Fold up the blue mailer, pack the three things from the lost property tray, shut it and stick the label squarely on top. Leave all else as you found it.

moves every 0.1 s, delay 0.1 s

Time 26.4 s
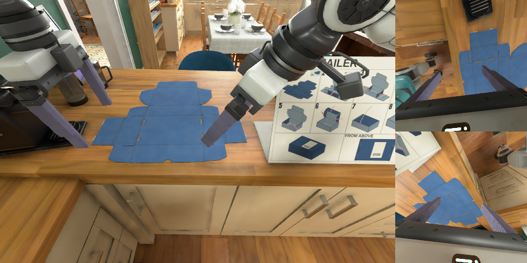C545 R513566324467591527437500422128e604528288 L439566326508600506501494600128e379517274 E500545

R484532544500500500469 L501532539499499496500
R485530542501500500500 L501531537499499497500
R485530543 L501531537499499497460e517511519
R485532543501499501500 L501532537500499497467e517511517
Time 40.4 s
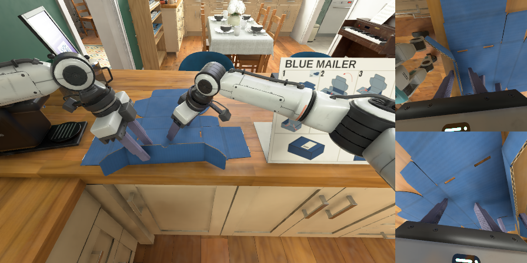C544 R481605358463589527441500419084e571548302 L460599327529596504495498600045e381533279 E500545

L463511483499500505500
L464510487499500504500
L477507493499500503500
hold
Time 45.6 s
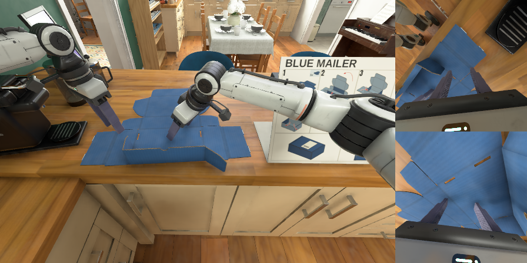C545 R481605358463589527441500419084e571548302 L430594351512599504418508556057e385528283 E500545

L499508513497483501500e510498508
L500507514498483501500e510500508
L500508514498483501500e511501509
L501508514497482501500
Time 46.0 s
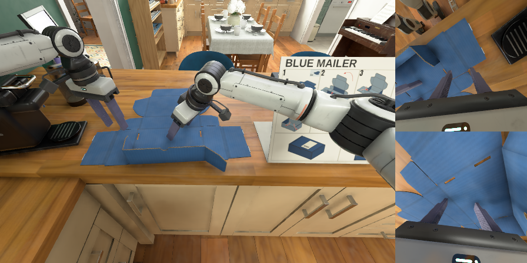C545 R481604358463589527441500419084e571548302 L430597356510599503406508532057e390528287 E500545

L501507514497482501500
L501508513498483501500
L501513514498486501500
L502518515498489501500
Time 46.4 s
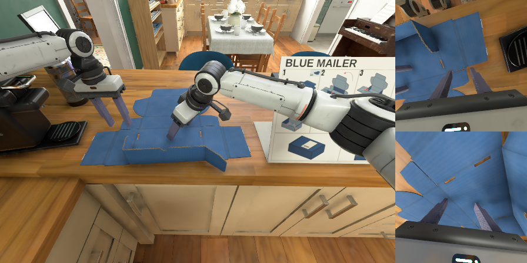C545 R481604358463589527441500419084e571548302 L430600361508600501400507506057e396529291 E500545

L502514510499493501500
hold
hold
hold
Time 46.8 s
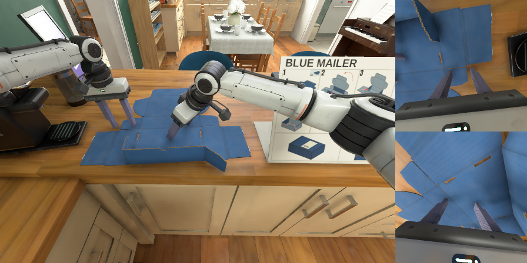C545 R481604358463589527441500419084e571548302 L431604364506600500400506494057e400531294 E500545

L503506502
L506509502
L509508502
L511503503
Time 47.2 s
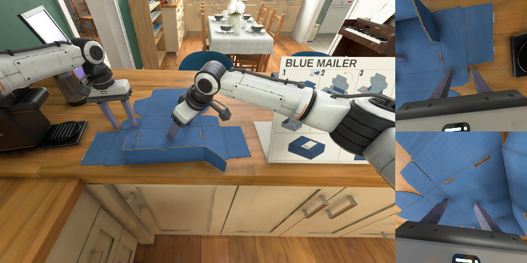C544 R481604358463589527441500419084e571548302 L432606364506600501400506494057e401532295 E500545

L511500503500500498500
L506496503500500496500
L506489502500500491500
L508483503501500487500
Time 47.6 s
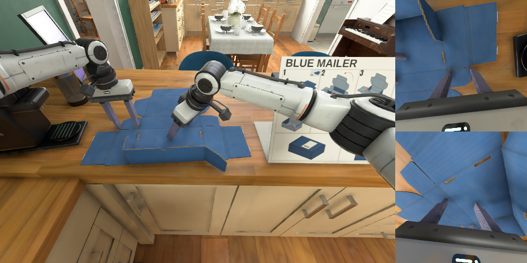C545 R482604358463589527441500419084e571548302 L434605364507600501400507494057e401532295 E500545

L511479503501501485500
L516478503501501486500e492495494
L522479503501501490500
L527482503500501494500
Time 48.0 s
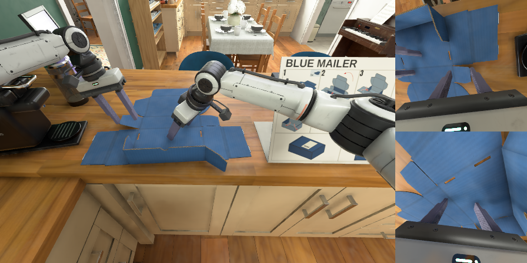C544 R482605358463589527441500419084e572548302 L436597365524597502403524494058e397531293 E500545

L532488504500501495500
L535495504500501495500
L536504504500501494500
L533513504499500493500
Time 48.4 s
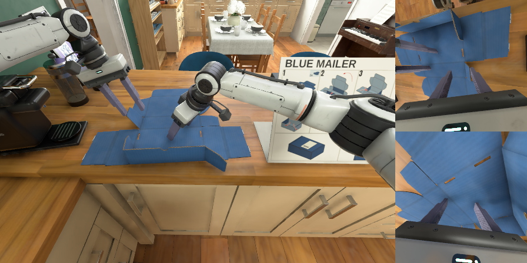C544 R482605359463589528441500419084e571548303 L445587366529596503404529494057e400528295 E500545

L527522504499500493500
L519528504501500493475
L513524507508501492500e483512491
L504520509515501495460e472510483
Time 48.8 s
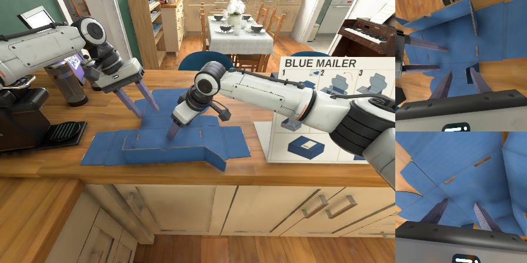C545 R481604358463589527441500419084e571548302 L457592366537593503407537494057e402532295 E500545

L497523510518500498460e470512481
L496523511517500499460e475512483
L498516508511500500467
L498506504
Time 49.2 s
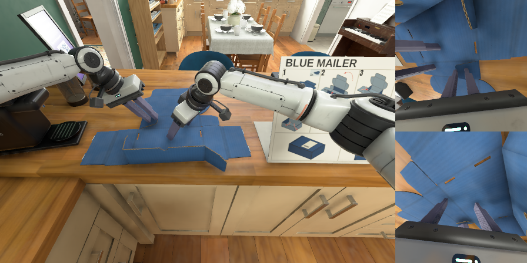C544 R481604358463589527441500419084e571548302 L457601369541588525409541505015e391536289 E500545

L489493501
R505521496 L476484500
R503509498 L467484500
R503495501497500496472 L466488496
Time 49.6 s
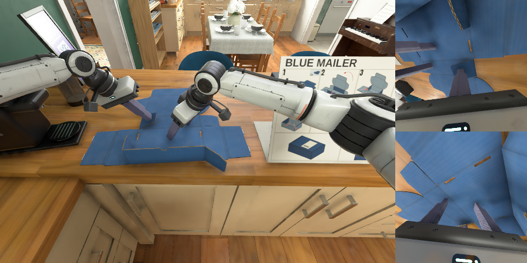C545 R481604358463589527441500419084e571548302 L452598369540587528409540506000e388536286 E500545

R514484505495507497500 L476495479
R526476507494513497500e505480501 L491499463e475495472
R528483506493516497500 L510501466500497500500
R523494507493517497500 L528502479500494501500
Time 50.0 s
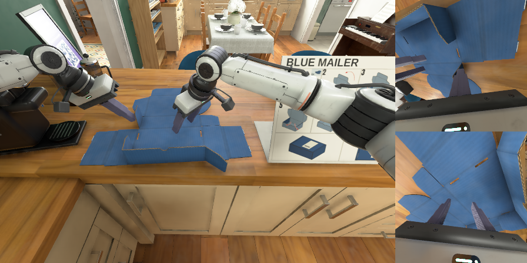C545 R487599359470592524433497426056e571543302 L442595360540587528409540506000e378535276 E500545

R521502508492517497500 L540505491500492501500
R521503508492517497500 L545508497500492501500
R521503508493518497500 L544516502500495501500
R522503508493517497500 L538524504500498500500e523505523
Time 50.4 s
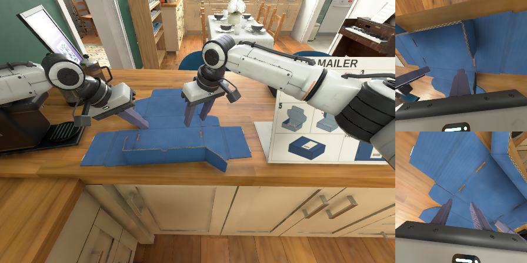C545 R497598362479596520416493446056e570540302 L457597355536587533408539496000e381533278 E500545

R522503508493517497500 L520530501e512508512
R521503507493517497500 L502528496e500510501
R520503507493517497500 L496521494e497508498
R520506508493517498500
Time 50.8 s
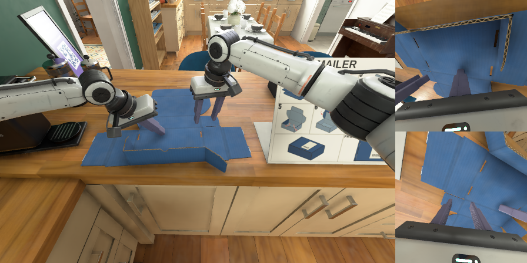C545 R506599366488598514405492470056e567539303 L467605356536586535408540495000e386536285 E500545

R518513508494514498500 L496521494
R514519506496510498500
R508514504498506498500
hold
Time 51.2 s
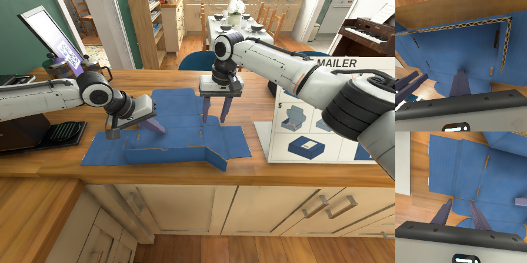C545 R514603368493599507401493492056e564540304 L467605356537586537409541496000e386536284 E500545

hold
R500501502
R500502502
R498506501
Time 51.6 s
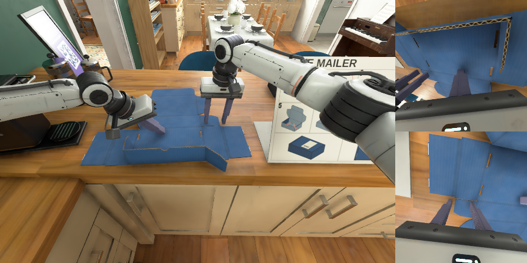C545 R515604369494600507400494494056e564541304 L467605356537585537409541496000e386536284 E500545

R495509500
R491507500
R489502501
R489499501499500502500
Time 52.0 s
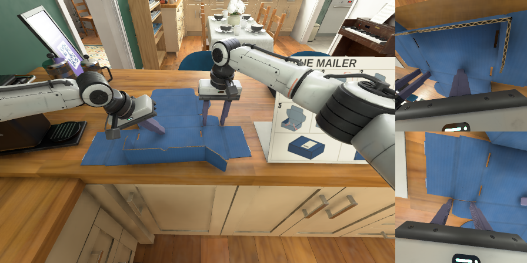C544 R513606368494600507400495494056e562541304 L467605356537586537409541496000e385536284 E500545

R492495501499500504500 L496521494
R492489501500499509500
R491483501500498514500e521496500
R487479501499498515500
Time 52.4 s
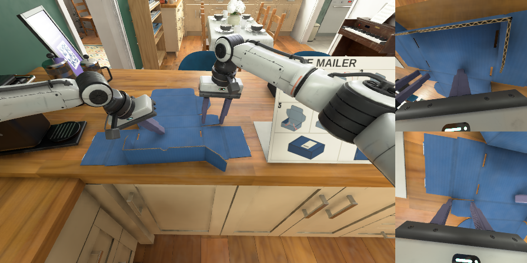C545 R512603368487599506401488494057e563541304 L467605356537586537409541496000e385536284 E500545

R483477500499499514500
R477479500500499510500
R472482500500499506500
R466487499500499505500
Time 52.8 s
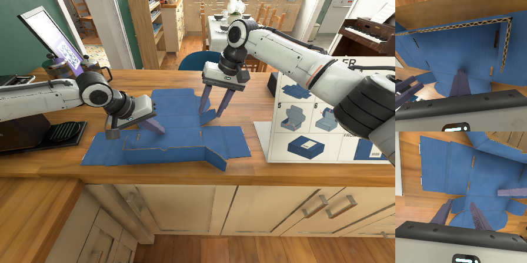C544 R508592368474596506404474494057e568539304 L466605357536586537409541496000e385536284 E500545

R464495499500499505500
R465504499499499506500
R467513500499499507500
R472521500498499507500
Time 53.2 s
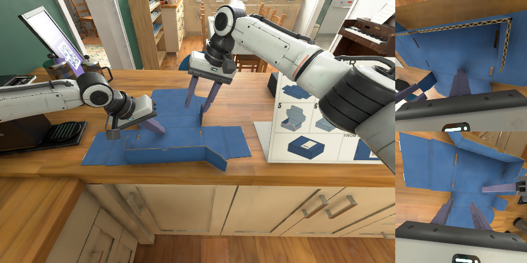C544 R495586367468595506405468493055e561536304 L467605357537585537409541496000e386536285 E500545

R478527501499500507500
R479521506503500508500
R481515508508499507500
R484516508513499504500e517513499
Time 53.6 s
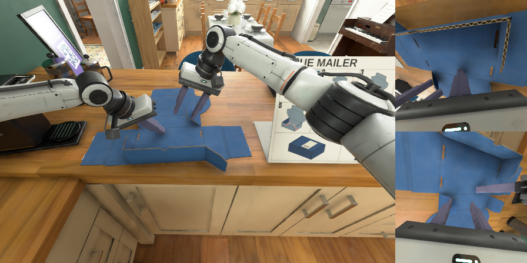C545 R486594368459591508409460491056e558542304 L467604356537585537409541496000e385536284 E500545

R487517508516500502500
R492511504514500501500
R497505501510501499500
R505495502506503493500
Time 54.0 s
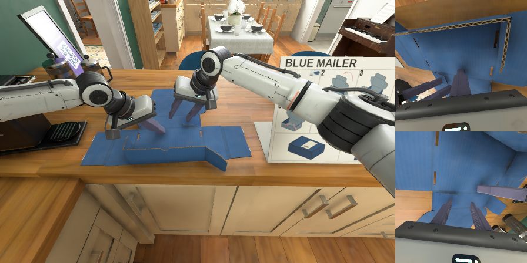C545 R481599369457587526410461482056e565547303 L467605356537585537409541496000e385536284 E500545

R512487504502504487500
R519486510501505484500
R523490514501506484500
R522493512500506486500
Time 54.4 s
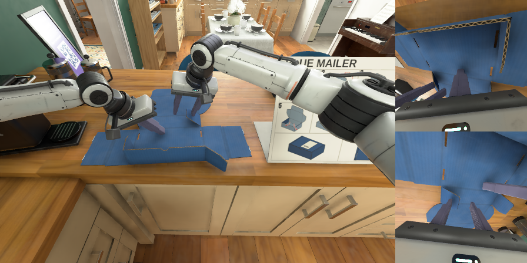C545 R488594372476592533403480487056e563541304 L467605356537585537409541496000e386536284 E500545

R517495508500505488500
R515496506500503490500
R514496506500503491460
R513498505500502494460
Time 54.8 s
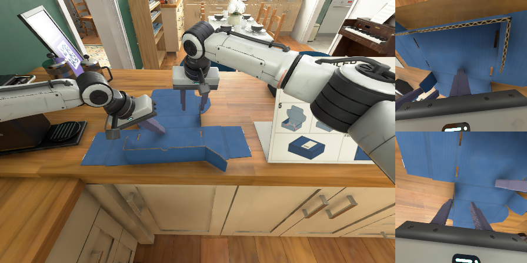C545 R495591375494594534400496493056e557535304 L467605356537585537409541496000e386536284 E500545

R510501503500501498460
R510502502500500499460
R509502502500500500468e510498500
R506502502e507496500
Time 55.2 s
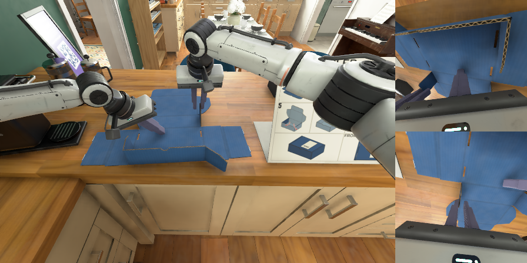C545 R500591375498594534400500494016e557534304 L467605356537585537409541496000e385536284 E500545

Re503498500
hold
hold
hold
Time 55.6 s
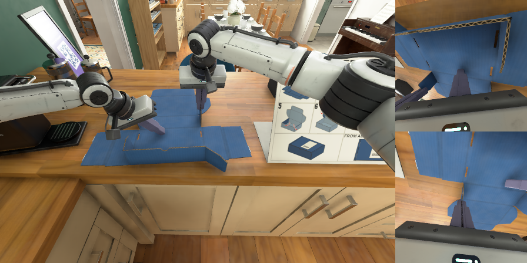C545 R501591375498594534400500494002e560533304 L467605356537585537409541496000e385536284 E500545

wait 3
R499503503
R498504503
hold
hold
R499503502500500500504
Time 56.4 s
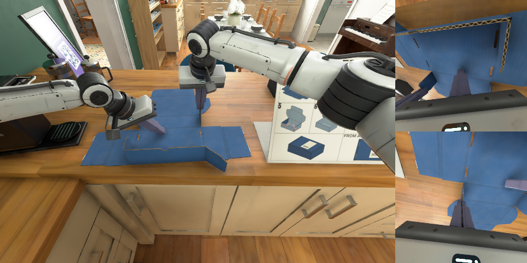C544 R501591376498594534400500494002e559533304 L467605357537585537409541496000e385536284 E500545

R499500497502500501500
R499497491504500501500
R500494483505500501500
R500493476504500501500
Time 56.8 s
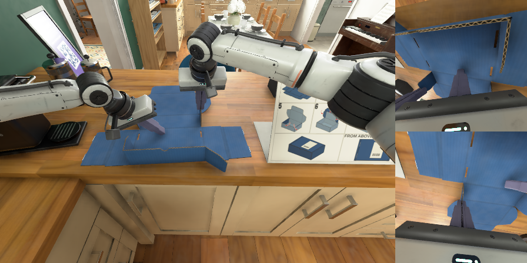C545 R501590373498591541400500495002e563533304 L467605356537586536409541496000e385536284 E500545

R500495472505499501500
R499498471506498501500
R499503469505498500504
R498509469504498500500e513499497
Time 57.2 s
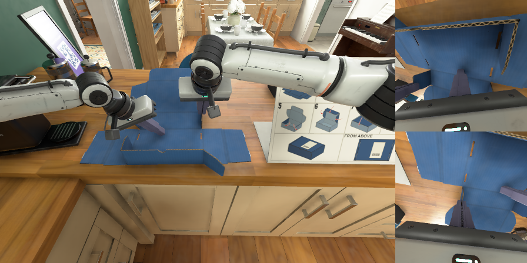C545 R502588363497585553400499496003e573533302 L467605356537586536409541496000e385536284 E500545

R499516471503498499500e509504498
R499522474503498499500e509508498
R500528477502498499500e506511499
R500531482501498499500
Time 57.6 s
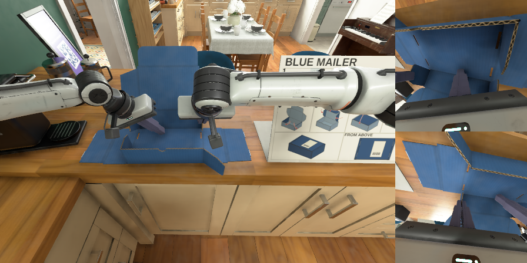C544 R502589353497578563400499496003e579532302 L467603356537586536409541496000e385535285 E500545

R499531489499498499500
R499529495498498499500
R498523501
R499519505 L496518496
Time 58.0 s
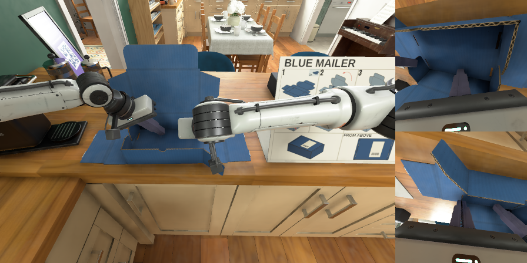C544 R503597347497575566400500496003e579537302 L467605357537585537409541496000e385536285 E500545

R499515506 L497505497
R499511506498499500500 L497488495
L494470488
L488459482e486479484
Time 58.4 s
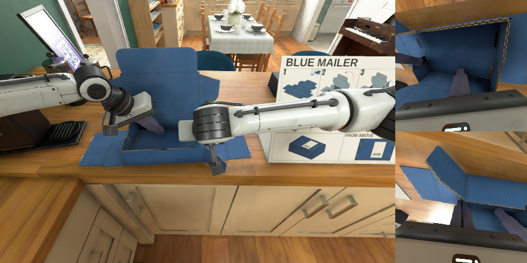C545 R502599347496576565400500494002e579538301 L466600354535587534408539495000e386534284 E500545

L483461478e482482479
L479466478499500501500
L470478480494502504500
L460490482490504508500
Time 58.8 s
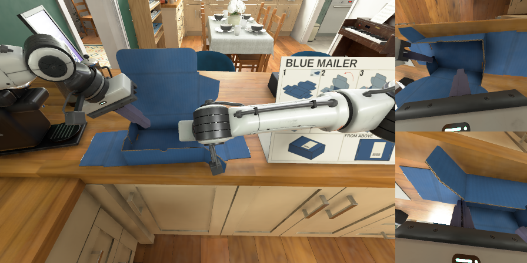C545 R502599347496576565400500494002e579539301 L458585344534588533408538495000e378528275 E500545

L452499484487505510500
L448505484487505511500
L448509485490504511500e493497489
L449512486493502510500
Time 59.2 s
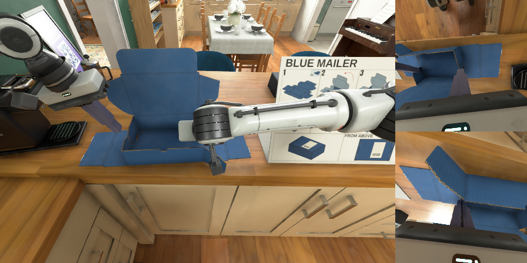C545 R502599347496576565400500494002e579539301 L438584337522596516403523496000e375526270 E500545

L450516486495500510500
L450519486497499510500
L452520487498499510500
L456523489498499510500
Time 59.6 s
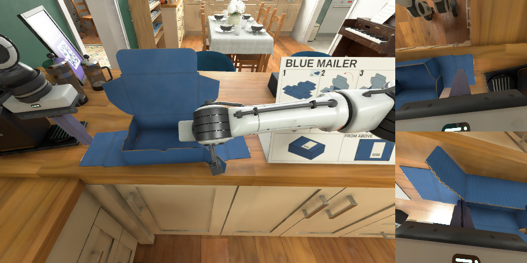C545 R502599347496576565400500494002e579539301 L416591330508599510401509495000e370528263 E500545

L466531494498500509500
L477536498499500507500
L488526500e499503498
L496510501500499502500
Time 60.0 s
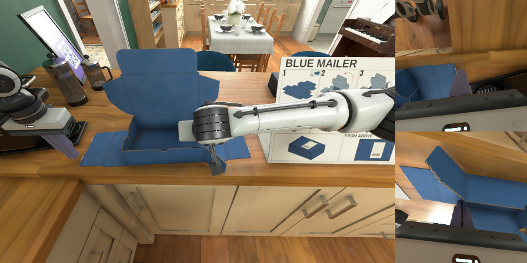C545 R502599347496576565400500494002e579539301 L403604327497600508400497494000e367532258 E500545

hold
hold
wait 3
L500500500
hold
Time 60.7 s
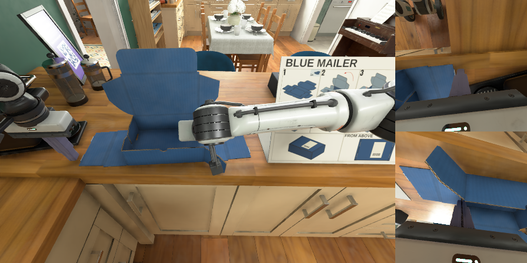C545 R502599347496576565400500494002e579538301 L403604328496600509400496494000e367531258 E500545

hold
hold
R501510501499500500490 L501506500
R501511500 L503510499
